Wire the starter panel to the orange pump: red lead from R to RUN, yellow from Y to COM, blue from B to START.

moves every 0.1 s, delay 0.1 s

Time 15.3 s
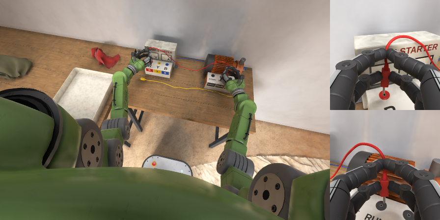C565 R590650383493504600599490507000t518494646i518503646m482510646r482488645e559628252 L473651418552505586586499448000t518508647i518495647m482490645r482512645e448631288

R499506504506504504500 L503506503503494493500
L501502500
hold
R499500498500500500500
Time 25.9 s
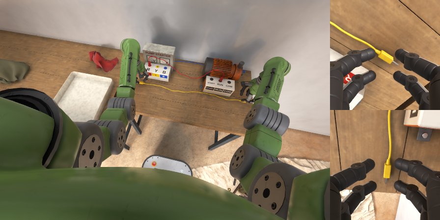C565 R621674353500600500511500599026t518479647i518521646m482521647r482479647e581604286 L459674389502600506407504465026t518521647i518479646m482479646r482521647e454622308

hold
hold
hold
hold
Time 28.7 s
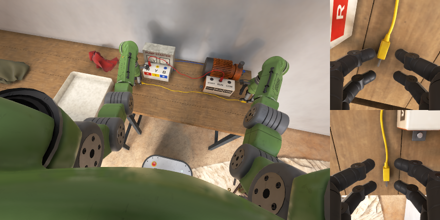C565 R619675353500600500522500598026t518479647i518521646m482521647r482479647e580603285 L453683390500600500505500400026t518521647i518479646m482479646r482521647e452618311

L499508496
L499502493500500499500
L498500490
L498500489
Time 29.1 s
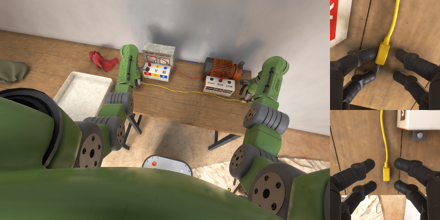C565 R619675353500600500522500598026t518479647i518521646m482521647r482479647e580603285 L453686389500600500505500400026t518521647i518479646m482479646r482520646e452619310

L497500488
L497500488r500501500
L498500490
L499499493500501500500r500502500
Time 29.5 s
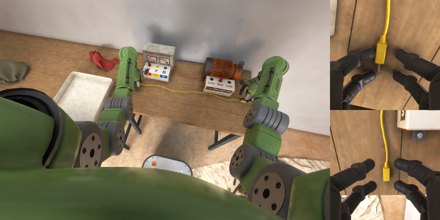C565 R619675353500600500522500598026t518479647i518521646m482521647r482479647e580603285 L452686385500600500505500400026t518521647i518479646m482479646r482520646e451622306

L501491497500502500500
L504483500500505500500r500501500
L513481500500511500500r500499500e506495507
L522486498500517500500r500499500e510497507
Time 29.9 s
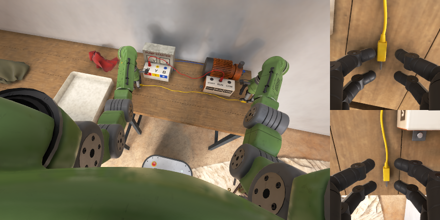C565 R620675353500600500522500598026t518479647i518521646m482521647r482479647e580603285 L452683384500600500502500400026t518521647i518479646m482479646r482522646e452622305

L524490498500517500500e510496507
L519492499500514500500e509495507
L510496499e505495507
Le502496506
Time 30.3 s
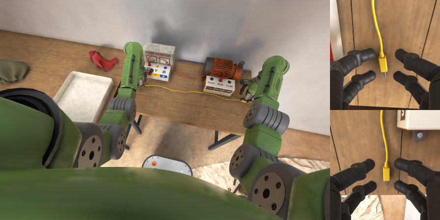C565 R619674353500600500522500598026t518479647i518521646m482521647r482479647e580603285 L461678384500600500480500402026t518521647i518479646m482479646r482521646e455621305

R499499498 L500500498
hold
R499501498
R499506498 L499502499500494500500
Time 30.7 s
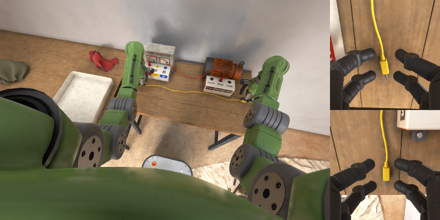C565 R620674353500600500522500598026t518479647i518521646m482521647r482479647e580603285 L462678384500600500478500402026t518521647i518479646m482479646r482521646e456621305

R499512499 L499505501500488500500
R499517499500501500500 L498509501500486500500
R499519498 L498513501500489500500
R499519498 L499516500500494500500
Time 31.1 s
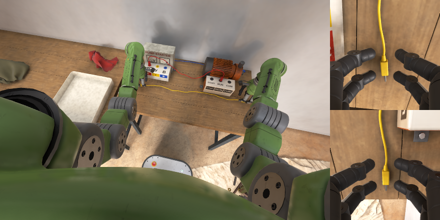C565 R620679353500600500522500598026t518479647i518521646m482521647r482479647e580603286 L462680385500600500491500400026t518521647i518479646m482479646r482521646e455621306

R499518497 L500516499
R498511497 L500511498
hold
hold
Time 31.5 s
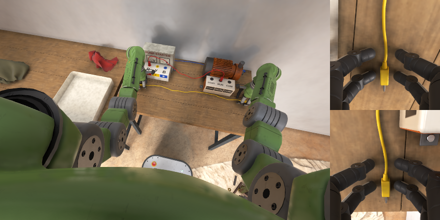C565 R620686353500600500523500597026t518479647i518521646m482521646r482479647e581605287 L462686385500600500496500400026t518521647i518479646m482479646r482521646e455621307

Rt500503500i500498500m500497500r500503500 Lt500497500i500502500m500502500r500498500
Rt500505500i500496500m500495500r500505500 L500500498t500495500i500504500m500504500r500496500
Rt500505500i500496500
Rt500505500i500496500m500495500r500505500 Lt500495500i500504500m500504500r500496500
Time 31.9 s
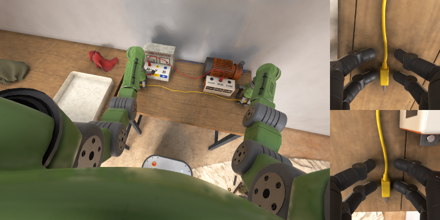C565 R620686354500600500522500597022t518481647i518519646m482519647r482481647e581605287 L462686385500600500496500400022t518518647i518481646m482481646r482519646e455621307

Rt500505500i500496500m500495500r500505500 Lt500495500i500504500m500504500r500496500
Rt500506500i500496500m500495500r500505500 Lt500495500i500504500m500504500r500496500
Rt500506500i500496500m500495500r500505500 Lt500495500i500504500m500504500r500496500
Rt500506500i500495500m500499500r500501500 Lt500495500i500504500m500504500r500496500
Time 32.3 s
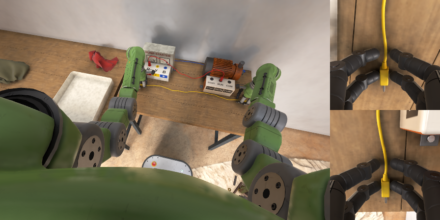C565 R620686354500600500522500597011t518488647i518514646m482514647r482487647e581605287 L462686385500600500496500400011t518512647i518485646m482485646r482515646e455621307

R499501497t500506500i500495500r500500499 Lt500495500i500504500m500499500r500500501
Ri500495500m500500499 Lt500495500i500504500m500499500
Rt500505500i500495500 Lt500495500i500504500r500501500
Rt500506499i500494500 Lt500494500i500505500
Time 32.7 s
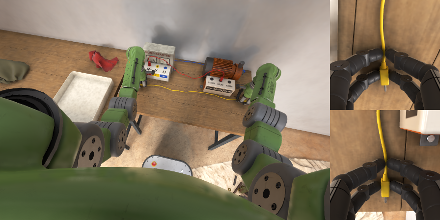C565 R620686354500600500522500597000t518494647i518510647m482514647r482486647e581605287 L462686385500600500496500400001t518507647i518490646m482485647r482513647e456621307

Rt500506499i500493499r500499500 Li500506500
Rt500503498i500496498 Lt500494499i500507499
Rt500516491i500479489m500482492r500518492 Lt500495498i500504498m500502499r500498499
Rt500528482i500463475m500466480r500535480 Lt500482490i500522488m500520491r500480491
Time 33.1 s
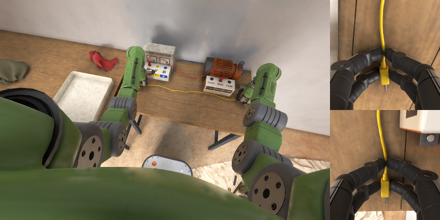C565 R620685354500600500522500597000t518495648i518509648m482514646r482485646e581605288 L462685385500600500496500400000t518506649i518490648m482485647r482514647e456621307

Rt500536474i500453462m500457469r500544469 Lt500471481i500538474m500536479r500464478
Rt500533476i500454463 Lt500464473i500548461m500544468r500456467
Ri500455464r500541470 Lt500465474i500546463m500543469r500457469
Lt500468476i500544465
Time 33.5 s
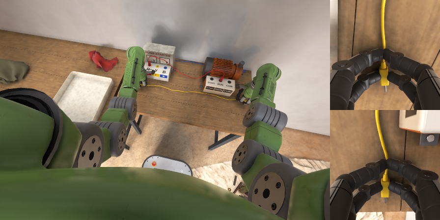C565 R620686354500600500523500597000t518498646i518508647m482511645r482489645e581605287 L462686385500600500496500400000t518501646i518493646m482488645r482510645e455621307

hold
hold
R497487498503502502500 L501487498502498497500
R495473499506505504500 L504473498505496493500
R492462502511508508500 L507463501509494489500
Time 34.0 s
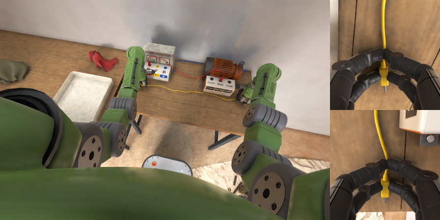C565 R619684353499600501523499597000t518498646i518508647m482511645r482489645e580605286 L462684385501600501497501400000t518502646i518493646m482488645r482510645e455621305

R489460503514511511500 L509462504511492485500
R489465507516512513500 L511467509512491483500
R489472510516512514500 L512474513512491483500
R490476512517512514500 L512478515512491483500
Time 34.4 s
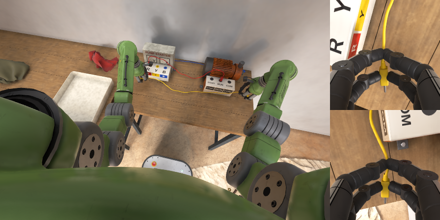C565 R616669357487597521538485591000t518498646i518508647m482511645r482489645e579605278 L466669388520597516509515402000t518502646i518493646m482488645r482510645e452623300

R489477512517513514500 L513480515512490482500
R489479510517513514500 L512481514512490482500
R489481508517512514500 L511483512512491482500
R490483508517512513500 L510485511512491482500
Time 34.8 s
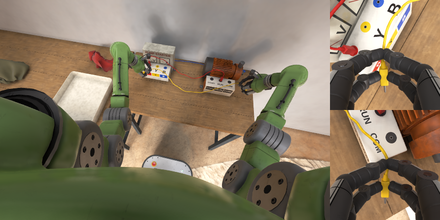C565 R611659362476585547558474577000t518498646i518508647m482511645r482489645e578607271 L472660395539585536528526408000t518502646i518493646m482488645r482510645e450625296

R490486508517513513500 L510488511512490482500
R490489507517513513500 L510490510512490482500
R490492506517512513500 L510493508512490482500
R491494505517512514500 L509495507512490482500
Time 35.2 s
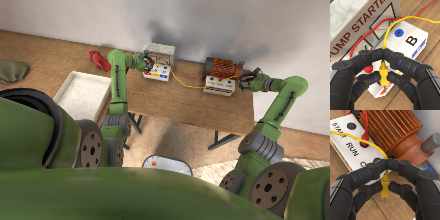C565 R607652367472566570575470558000t518498646i518508647m482511645r482489645e574613263 L477654401552566555547531418000t518502646i518493646m482488645r482510645e449629290

R491496504517513514500 L508496506512490482500
R492499504517513513500 L507499505511490481500
R492501503517512513500 L507500505512490481500
R492502503517512513500 L507502504512490481500
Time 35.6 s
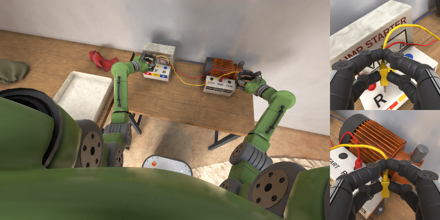C565 R604650370476542588590474536000t518498646i518508647m482511645r482489645e568620256 L481652404557541571566528430000t518502646i518493646m482488645r482510645e450634282

R491502503517513513500 L508502504511490481500
R491503504517513513500 L507503505511490482500
R493505505517512512500 L507503506511490482500
R495507506514510510500 L506506506509491485500
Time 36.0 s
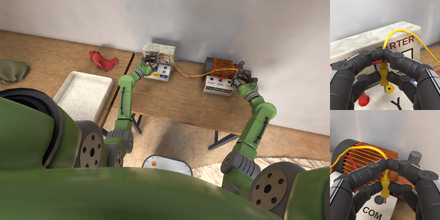C565 R601650373488516598598486514000t518498646i518508647m482511645r482489645e561627250 L484652407554514583581518444000t518502646i518493646m482488645r482510645e451638277

R498508507510508508500 L504507506506493489500
R499505504506505505500 L502505503503496494500
hold
hold
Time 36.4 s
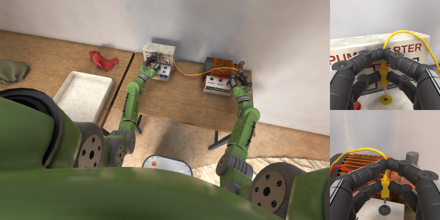C565 R600652375499500600600497501000t518498646i518507647m482511645r482489645e559632249 L486654410546498589588508454000t518502646i518493646m482488645r482510645e453640277

hold
L499499499
hold
R500500500
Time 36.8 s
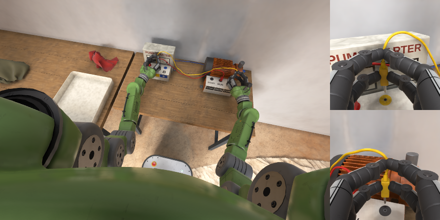C565 R600652376499500600600497501000t518498646i518507647m482511645r482489645e559632249 L486654410546498589589508454000t518502646i518493646m482488645r482510645e453640278

R500500500
hold
hold
R500500499
R500501499500500499500 L500501499501500499500
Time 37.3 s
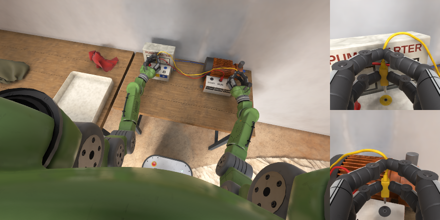C565 R600652376499500600600497501000t518498646i518508647m482511645r482489645e559632250 L486654410546498589589508454000t518502646i518493646m482488645r482510645e453640277

R499503498 L500504499502500499500
R499504498 L500505498
R499505499 L500505498
R500505499 L500504499
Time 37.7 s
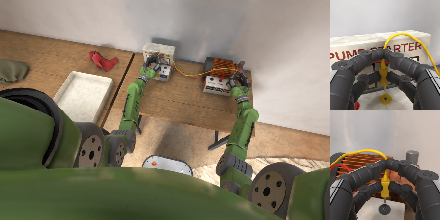C565 R600653376499500600600496501000t518498646i518508647m482511645r482489645e559633250 L486656410546496589589508454000t518502646i518493646m482488645r482510645e453640278

R500505499 L500504499
R500505499 L499505499
R499506498 L499506498
R499506498 L499505498
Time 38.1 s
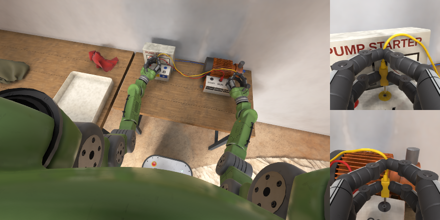C565 R600655376499500600600496501000t518498646i518508647m482511645r482489645e560633250 L486658410546496589589508454000t518502646i518493646m482488645r482510645e453640279

R500505499 L500504499
R500505499 L500504499
R500505499 L500505499
R500506499 L500505498
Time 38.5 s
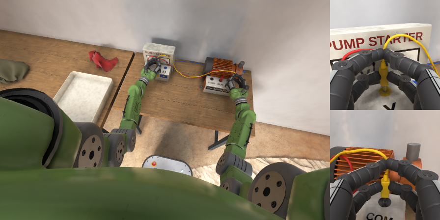C565 R600658376499500600600496501000t518498646i518508647m482511645r482489645e560634251 L486660410546496589589508454000t518502646i518493646m482488645r482510645e453640279

R499507499 L500507498
R499508499 L500508499
R500507499 L500509499
R500508499 L500507499
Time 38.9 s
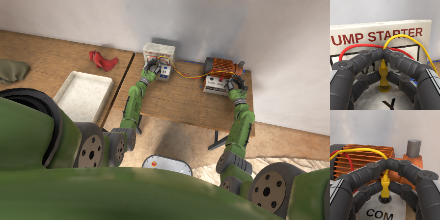C565 R600660376499499600600496501000t518498646i518508647m482511645r482489645e561634252 L486662410546496589589508454000t518502646i518493646m482488645r482510645e453640281

R500510499 L500509498r500459470
R499511499 L500510499
R499513499499500500500 L500512499
R500512500 L500514499
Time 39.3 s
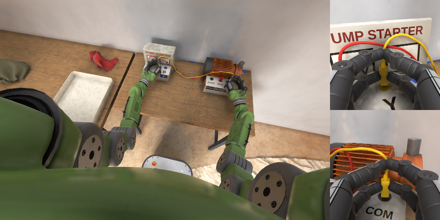C565 R601661377499499600600496501000t518498646i518508647m482511645r482489645e561634253 L487663411546495589589509454000t518502646i518493646m482488645r482510645e454640283

R500513500 L500515498
R500515500m500459470 L500514499
R500517500 L501515499
L501516499
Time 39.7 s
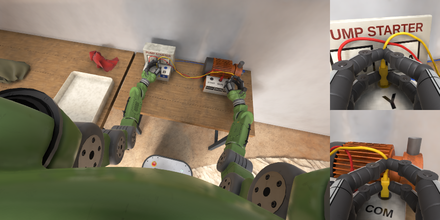C565 R601662378498498600600495501000t518498646i518508647m482511645r482489645e562635255 L487664412546494588589509454000t518502646i518493646m482488645r482510645e454639285

hold
hold
R499510500 L500509499
R499504500 L500502499
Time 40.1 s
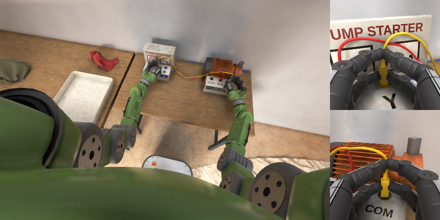C564 R601662378498497600600495501000t518498646i518508647m482511645r482489645e563635256 L487664413546493588589509454000t518502646i518493646m482488645r482510645e454639286

R500500500 L500499499
R500498499 L500496499
R500497499
R500498499
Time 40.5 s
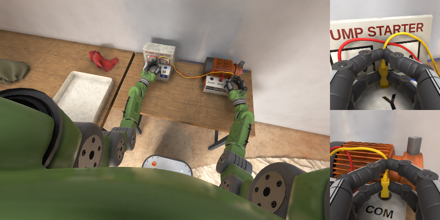C565 R600661376499500600600496501000t518498646i518507647m482511645r482489645e561634252 L486663410546496589589508454000t518502646i518493646m482488645r482510645e453640281

R500500499 L500499499
R500501499 L500500499
R500502499
hold
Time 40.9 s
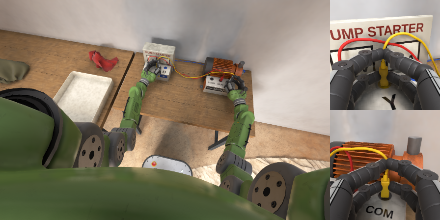C565 R600661376499500600600495501000t518498646i518507647m482511645r482489645e561634252 L486663410546496589589508454000t518502646i518493646m482488645r482510645e453640281

L500501499
hold
hold
R500500499
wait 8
R500501499t501527480i500460470m500463475r500537475 L500500498t500472480i500539471m500539474r500463475
Rt501510492i500479487m500480490r500520490 Lt500490491i500520487m500522489r500480489
R500502498t501490499i500503498m500501500r500499500 L500500498t500510499i500497498m500501499r500502500
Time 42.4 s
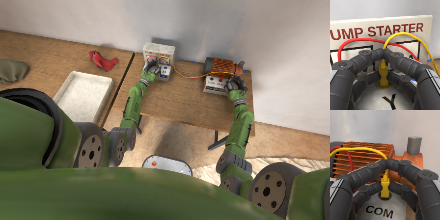C565 R600661376499499600600495501000t518498646i518508647m482511645r482489645e561634252 L486663410546496589589508454000t518502646i518493646m482488645r482510645e453640281

Rt501485501i500511501m500507502r500493502 L500500497t500516501i500488501m500494501r500508502
R500502498t501485501i500515502m500508501r500493501 L499500497t500515501i500487502m500494501r500509501
R500500496t500491501i500512502m500507501r500493501 L498499495t500508501i500491502m500495501r500508501
R501495484500499499500t500498500i500504500m500503500r500497500 L493496487500501500500t500502500m500498500r500503500
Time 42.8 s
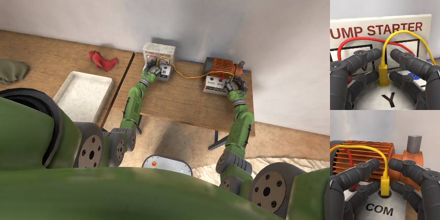C565 R600662375499500600600496501016t519483646i518515646m482516646r482483647e561635251 L486664409546496589589508454016t518517646i518485646m482483646r482516646e453640280

R503492473498497499500t500498500i500502500m500502500r500497500 L485493477499503501500t500502500i500497500m500497500r500502500
R510487467495492498500r500499500 L472487473496507503500i500497500m500498500
R520484468492488498500 L460483477492511505500
R530483474488485497500 L452482486489515508500
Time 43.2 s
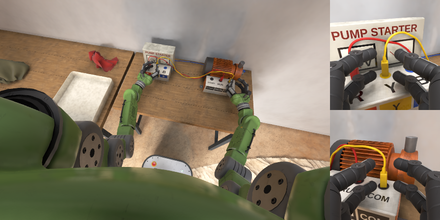C565 R602659367494503600600494507025t519479646i518520647m482520646r482479647e559634246 L480661402550499586586509450024t518521646i518480647m482479647r482520647e451641272

R536484481486483497500 L447482493487517509500
R538484484486483497500 L444481496487517509500
R538483483485482497500 L443480496487517509500
R538482482485482497500 L443479495487518509500
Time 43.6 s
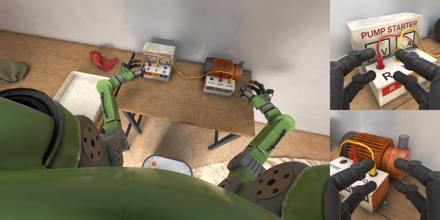C565 R615653357472521594595494529026t519479646i518521647m482521647r482479647e571627251 L460654397567519572572508431026t518521646i518479647m482479647r482521647e443638278

R538481482486483496500 L444478495487517509500
R532484484488485497500 L452481496489515508500
R525487488490488498500 L463484497491512507500
R513492493494493498500 L479490497495507504500
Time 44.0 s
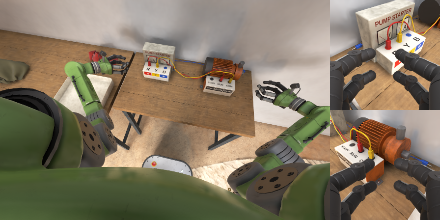C565 R629647350453539579585498552026t519479646i518521647m482521647r482479647e593613259 L438647395577539550554502416026t518521646i518479647m482479647r482521647e428627296

L492495498498503502500
R499500498499500500500
hold
hold
